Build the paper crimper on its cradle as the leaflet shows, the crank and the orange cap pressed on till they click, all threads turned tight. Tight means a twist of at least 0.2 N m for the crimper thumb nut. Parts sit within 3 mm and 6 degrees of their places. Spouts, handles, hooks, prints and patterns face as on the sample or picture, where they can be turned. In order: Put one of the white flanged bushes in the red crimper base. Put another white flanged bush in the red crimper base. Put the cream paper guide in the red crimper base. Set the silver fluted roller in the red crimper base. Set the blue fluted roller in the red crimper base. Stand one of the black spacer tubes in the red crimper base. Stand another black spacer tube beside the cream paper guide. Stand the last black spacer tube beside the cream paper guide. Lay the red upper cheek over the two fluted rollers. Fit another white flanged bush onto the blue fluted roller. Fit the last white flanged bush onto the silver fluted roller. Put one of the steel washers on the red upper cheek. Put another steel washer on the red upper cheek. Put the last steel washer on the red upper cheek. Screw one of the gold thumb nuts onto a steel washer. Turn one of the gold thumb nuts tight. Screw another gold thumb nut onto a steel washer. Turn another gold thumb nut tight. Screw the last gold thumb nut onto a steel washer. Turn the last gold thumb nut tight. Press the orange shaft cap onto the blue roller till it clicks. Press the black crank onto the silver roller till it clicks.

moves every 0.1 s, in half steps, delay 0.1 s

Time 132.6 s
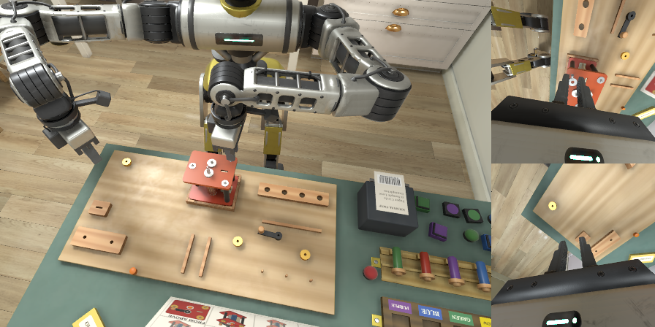C558 R413644348500600500571500430024e376599409 L494647350501600500475500403016e565600352

L500518500
L500532500
L500528500
L498516501
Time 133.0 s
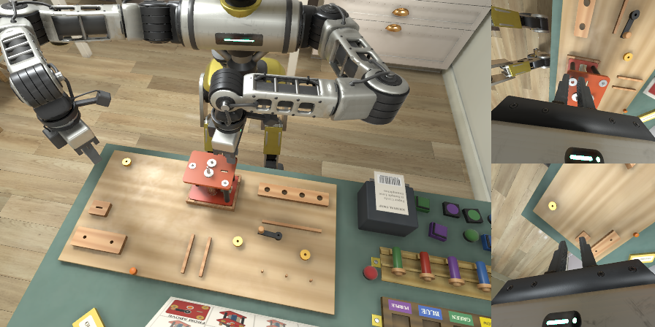C558 R413644348500600500571500430024e376599409 L494651350501600500475500403016e565602352

L500514500
L500516500
hold
hold
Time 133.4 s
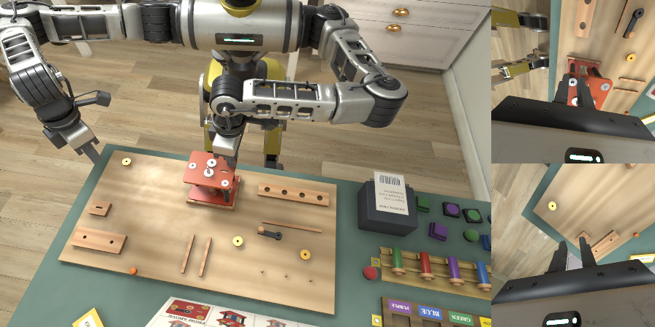C558 R413644348500600500571500430024e376599409 L494654350501600500475500403016e565604352

hold
L500500500500500500510
L500500500500500500508
hold
hold
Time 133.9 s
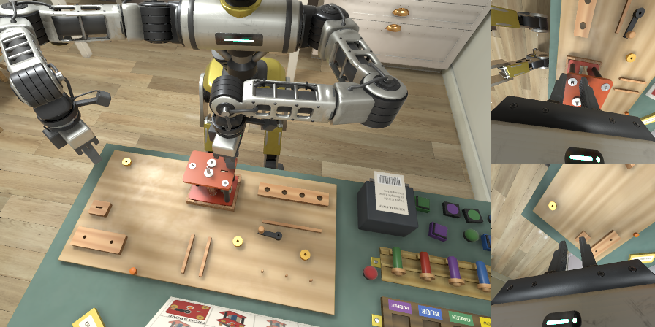C558 R413644348500600500571500430024e376599409 L494654350501600500475500403024e565604352

L501488498500494500500
L505468495500486500500
L517466479500476500500
L534484459500468500500
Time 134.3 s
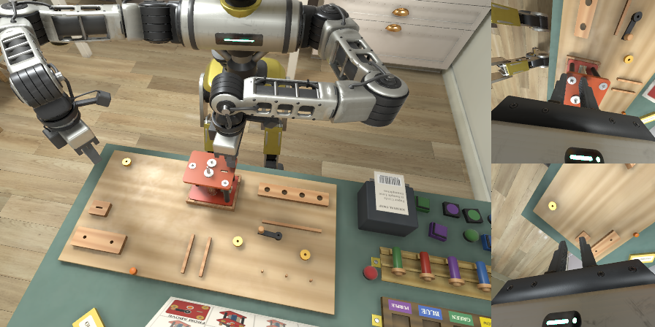C558 R413644348500600500571500430024e376599409 L494651350501600500480500402024e566603352

L551506443500464500500
L559520434500462500500
L560526430500462500500
L560528430498464501500e536510509
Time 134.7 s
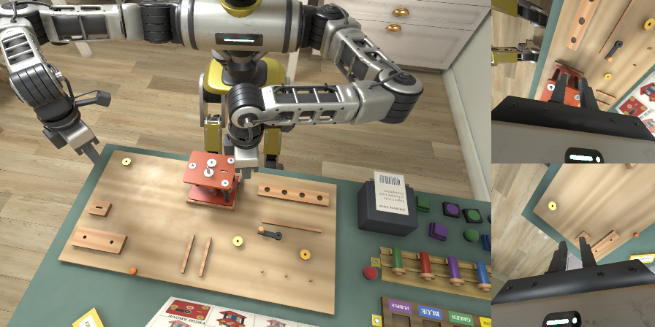C558 R413644348500600500571500430024e376599409 L505651337500600500509500400024e576604354

L560528430498464501500
L561526429498462501500
L561528429500462500500
L560528430500464500500
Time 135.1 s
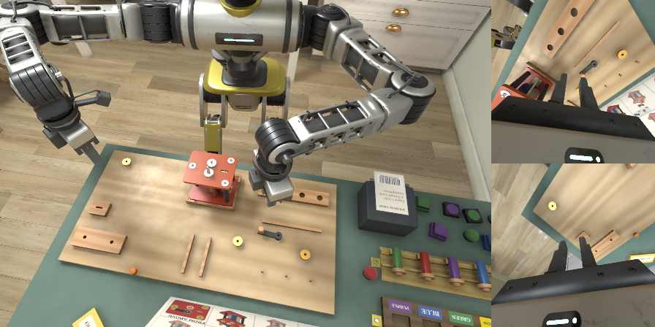C558 R413644348500600500571500430024e375599409 L517657324500600500533500405024e581606355

L559528428500464500519
L561528429500462500500
L557534435499462498500
L547542444498464499500
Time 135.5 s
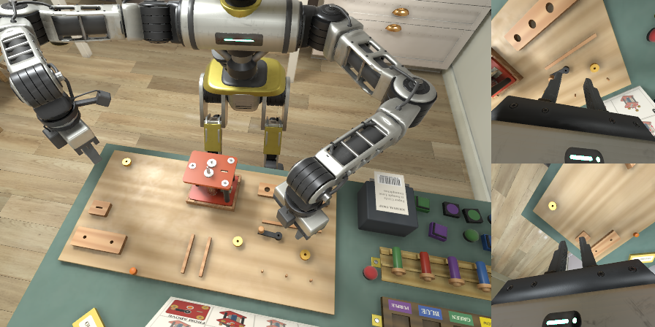C558 R413644348500600500571500430024e375599409 L530663308500600501557501418043e584610356

L533548460498468501500e497518497
L519550478498474501500e498514499
L506540492500482500500
L501520498
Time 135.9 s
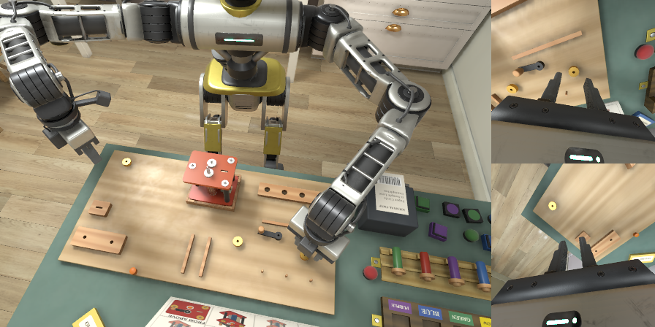C558 R413644348500600500571500430024e376599409 L537673300500600500575500434043e583614356

hold
hold
L498516501500500500491
L498532501
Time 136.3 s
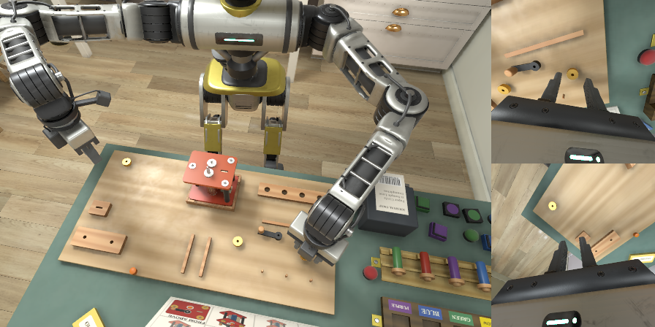C558 R413644348500600500571500430024e376599409 L538675299500600500577500437043e582615355

L501538502
L500530500
L500516500
L500504500
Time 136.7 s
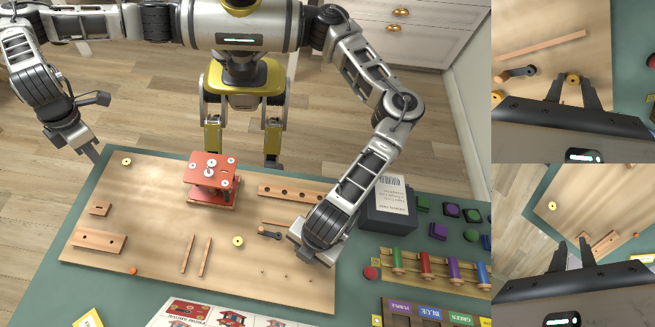C558 R413644348500600500571500430024e376599409 L538682299500600500578500437034e582618355

L500500500
L500500500500500500477
hold
hold
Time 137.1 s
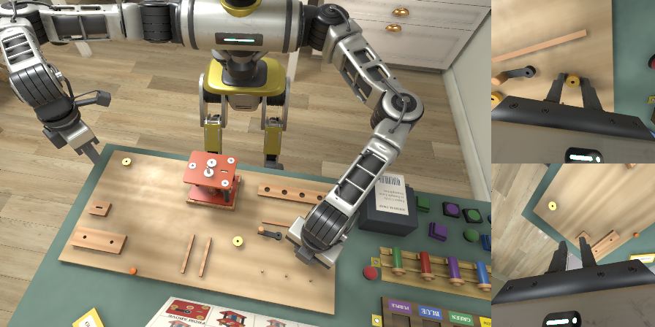C558 R413644348500600500571500430024e376599409 L537683299500600500577500437022e582619355

hold
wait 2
L498474501500494500500
L495444504500486500500
L486422510500476500500
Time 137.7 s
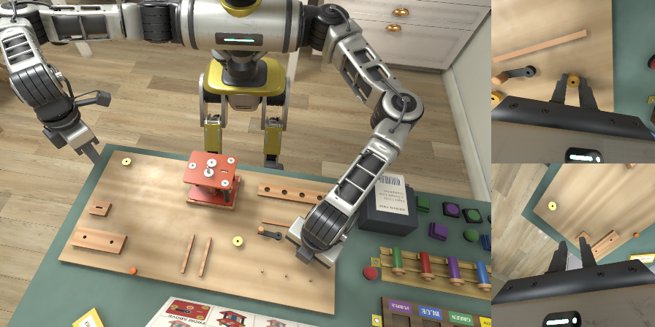C558 R413644348500600500571500430024e376599409 L537681299500600501578500438022e582618355

L476420517500468500500
L460426528500464500500e493462498
L445436540500464500500e486464495
L433448550500464500500e479472493
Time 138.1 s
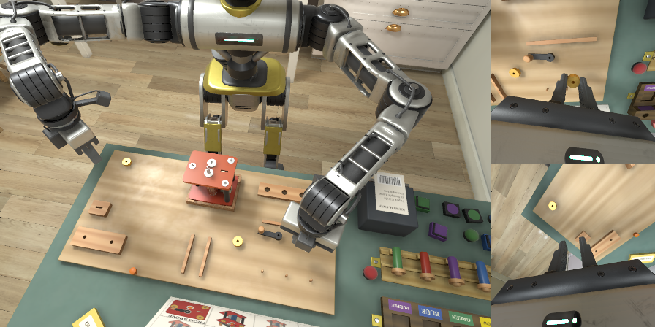C558 R413644348500600500571500430024e375599409 L531663304500600500591500459022e581609355

L424456554500464500500e473476493
L420462555502466499500e464480491
L418464558502466499500e458478491
L418466558501464502500e456478491
